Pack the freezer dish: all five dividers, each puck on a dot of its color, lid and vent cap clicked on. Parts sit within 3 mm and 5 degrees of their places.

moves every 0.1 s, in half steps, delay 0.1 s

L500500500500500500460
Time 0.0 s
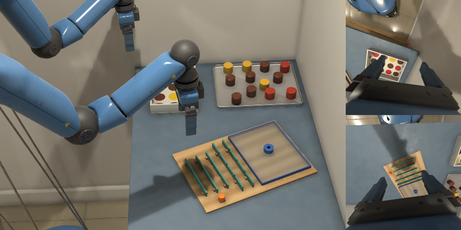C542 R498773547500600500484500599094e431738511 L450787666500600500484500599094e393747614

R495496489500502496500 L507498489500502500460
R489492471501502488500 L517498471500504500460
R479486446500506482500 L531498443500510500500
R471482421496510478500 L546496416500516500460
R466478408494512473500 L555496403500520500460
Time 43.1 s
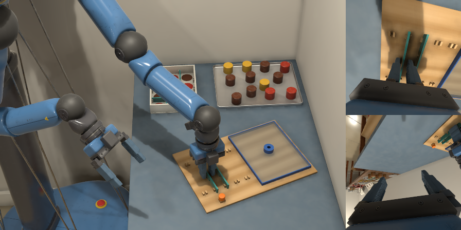C542 R459780507563564457557500582094e352771557 L512831548500600500593500537020e459746602

hold
hold
L500500500
hold
hold
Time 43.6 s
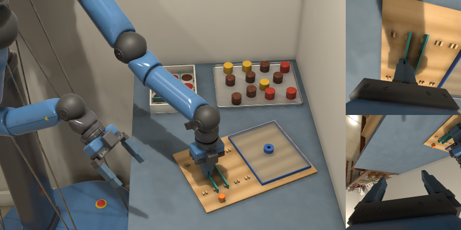C542 R459780507563564457557500582094e352771557 L512831548500600500593500537003e458747602

hold
L500478500
L500454504500498500500
L496438524502492500500
L488432547504486500500
L479450574506478501500
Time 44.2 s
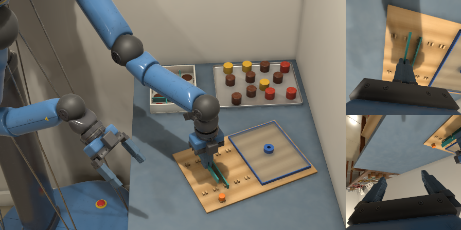C542 R460780507563564457557500582094e352771557 L511820552500600500591500541003e455752606

L475478600506470501500
L473496612506466501500
L473500614508464501500
L473500612510462501500
L472502610510460499500
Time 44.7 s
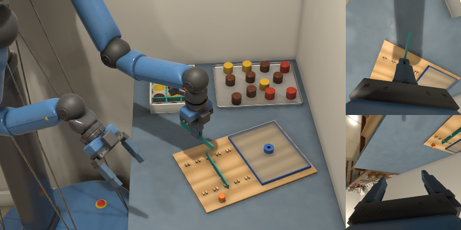C542 R459780507563564457557500583094e352771557 L505815579500600505575497566003e444767623

L472502608508460499500
L474500608508458499500
L474500610510458497500
L474500610510460497500
L474500608509460495500
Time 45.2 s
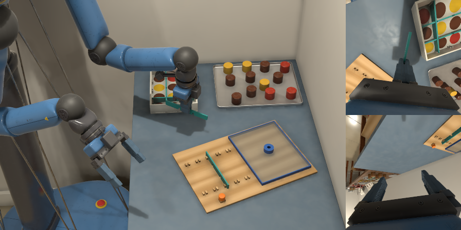C542 R459780507563564457557500583094e352771557 L497815609498599512545490589003e431774638

L474500610507460491500
L471500612507464491500
L471500614507468493500
L474508608508472497500
L477518598508474501500
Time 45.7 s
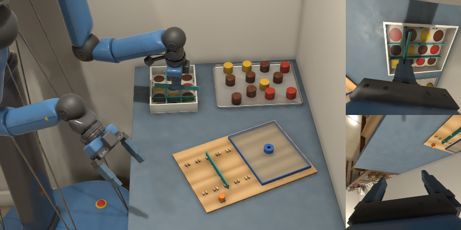C542 R459780507563564457556500583094e352771557 L490815639500599517512483598003e417777648

L483524571506480503500
L493528535504490502500
L499522512
L500508504502500500500
hold
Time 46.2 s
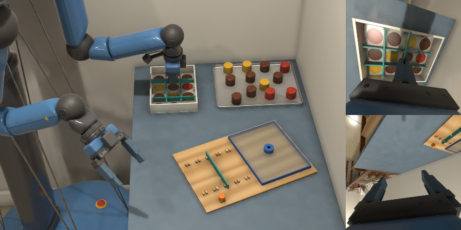C542 R459780507563564457557500582094e352771557 L487821652496598521501479598003e411778650

L500500500
hold
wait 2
L500502498
L500508498
L502510498
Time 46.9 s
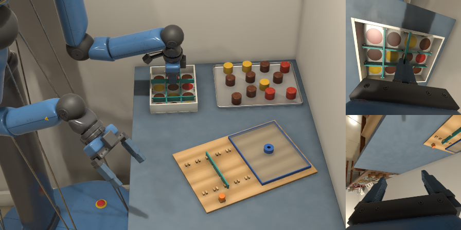C542 R459780507563564457557500582094e352771557 L487822652496598521500479598003e411778650

L504510500500500498500
L504510500498500496500
L500510500499500494500
L500510500501500494500
L500512500
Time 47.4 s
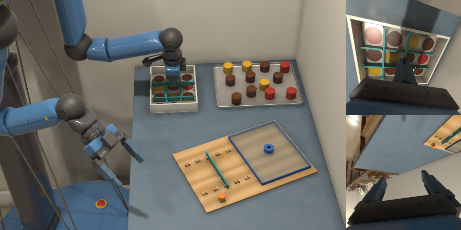C542 R459780507563564457557500582094e352771557 L488825651500598521500479598003e410778650

L500512500
L500510500
L500508500
L498506498
hold
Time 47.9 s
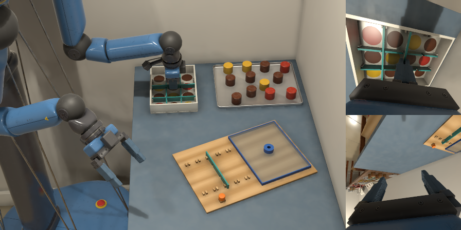C542 R459780507563564457557500582094e352771557 L488827651500598521500479598003e409778650

L500504496
L500504496498500500500
L500504498488500499500
L500506500478500500500
L500506502476500500500
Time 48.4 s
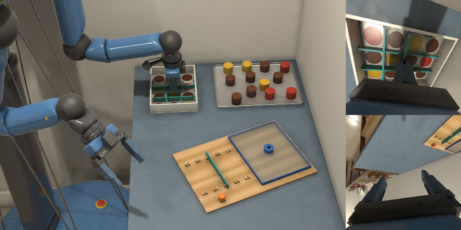C542 R459780507563564457557500583094e352771557 L488828651500599515500485599003e409778650

L500506502478500498500
L500506502482500498500
L500510502
L500510502
L500506500
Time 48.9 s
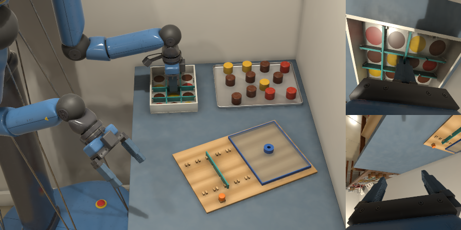C542 R459780507563564457557500582094e352771557 L488831651501600500500500600003e408778650

hold
hold
L500500500500500500511
hold
hold
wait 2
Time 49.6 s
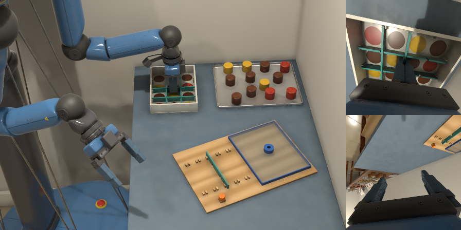C542 R459780507563564457557500582094e352771557 L488831651501600500500500600013e408778650

hold
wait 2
L498478500
L500454496500502500500
L511438471498510500500
L520436442496518500500
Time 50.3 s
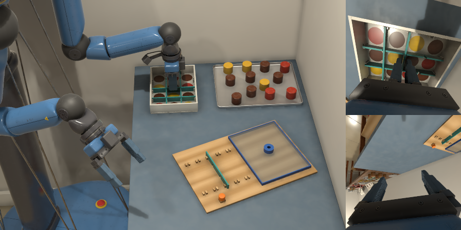C542 R459780507563564457557500582094e352771557 L488827651501600500500500600014e408778650

L528458414494526497500
L534484399494532497506
L536496395494534497500
L536500395492536495500
L536500395493540493500
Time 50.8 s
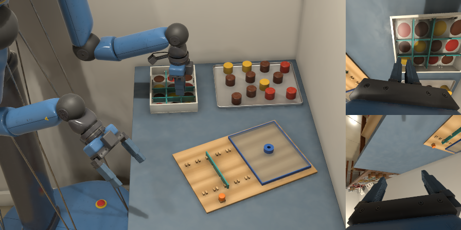C542 R459780507563564457557500582094e352771557 L495817628502600496525504597015e418777648

L534500397493540493500
L534500399493540493500
L534500399493542493500
L536500397493542491500
L536498397493540491500
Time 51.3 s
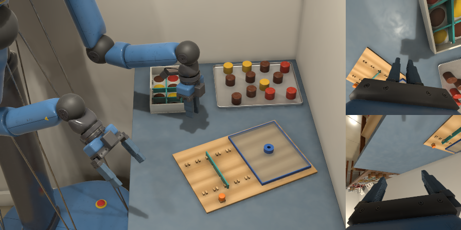C542 R459780507563564457557500582094e352771557 L504817600505599489560506580020e431775640

L534498397493538491500
L534498397493536489500
L536500395495534489500
L538504393495532491500
L535514401495528491500
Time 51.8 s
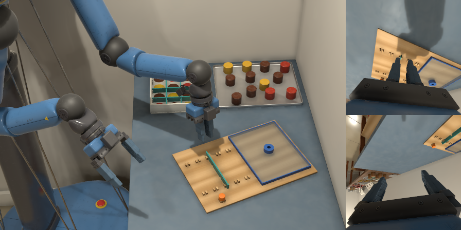C542 R459780507563564457557500582094e352771557 L513817571507598481584504554020e443768627

L530522414497524492500
L519528448499516494500
L510526479
L502518496498502498500
hold
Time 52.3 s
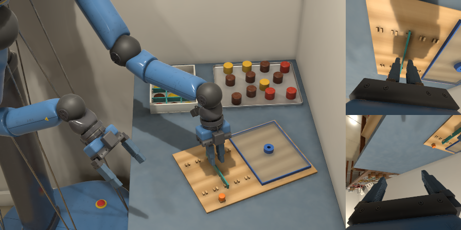C542 R460780506563564457557500582094e352771557 L520823552509597478593500537020e453759616

hold
hold
hold
L500514498
L502528498500498500500
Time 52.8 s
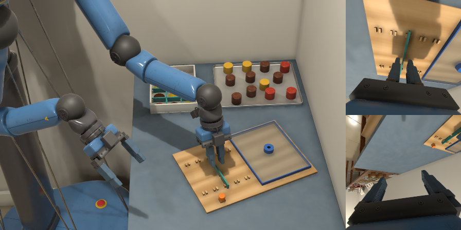C542 R459780507563564457557500582094e352771557 L520824552509597477593500537020e452759616

L500530498
L500524500
hold
L500502500
L500500500
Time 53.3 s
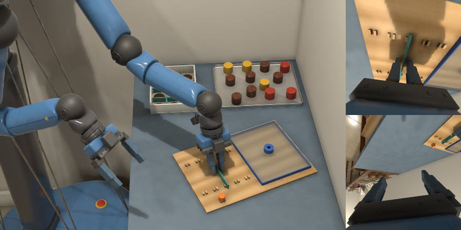C542 R459780507563564457557500582094e352771557 L520830552509597477593500538020e453758615

L500500500500500500480
hold
hold
hold
hold
hold
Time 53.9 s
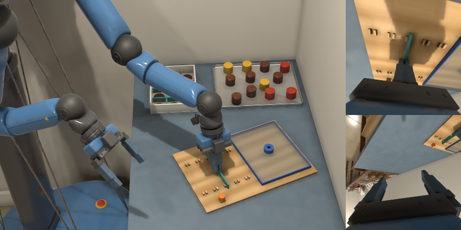C542 R459780507563564457557500582094e352771557 L520830552509597477593500538003e453758615

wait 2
L500478500
L498456504502498500500
L492436525502492502500
L485428551504486502500
L476452582506480503500
